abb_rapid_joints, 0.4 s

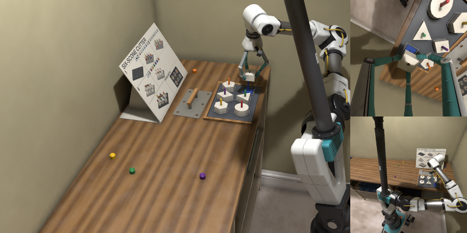R joints 154 72 -99 123 111 -112 38, 521 -382 107, 10 -12 -99, 96 26 6, 51, tips 0 -30 198, 29 16 199, -29 15 199. Torso joints 123. Base. Camera -120 1110 1074, 47 -66 -59, -84 -53 -7
MoveAbsJ [154.4,71.5,-99.2,123.0,111.4,-112.4,37.5], vmax, fine, tool0;
g_MoveTo 51.3;
Set_thumb [0.0,-30.0,198.4];
Set_index [29.3,15.7,199.1];
Set_middle [-29.1,15.4,198.8];
Set_torso [123.1];
Set_base [0.0,0.0,0.0];

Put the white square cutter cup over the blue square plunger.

MoveAbsJ [154.1,71.7,-99.2,123.2,111.5,-112.3,37.5], vmax, fine, tool0;
g_MoveTo 36.4;
Set_thumb [0.0,-27.5,198.0];
Set_index [19.4,12.4,197.1];
Set_middle [-19.9,12.0,196.8];
Set_base [0.0,-0.1,0.0];
